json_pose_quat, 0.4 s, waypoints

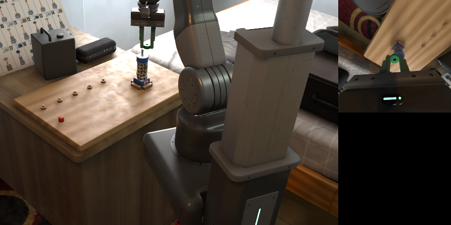R 538 -17 199, 0 0 -100, 37 93 0, 23. Base. Camera -689 450 797, 75 -35 -55, -38 -92 6
{"arm": {"position": [0.538, -0.017, 0.199], "rotation": [0.002, -0.186, -0.982, 0.000], "gripper": 0.023}, "base": [0.000, 0.000, 0.000]}

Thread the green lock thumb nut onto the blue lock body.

{"arm": {"position": [0.563, -0.010, 0.198], "rotation": [0.000, -0.138, -0.990, 0.001], "gripper": 0.000}}
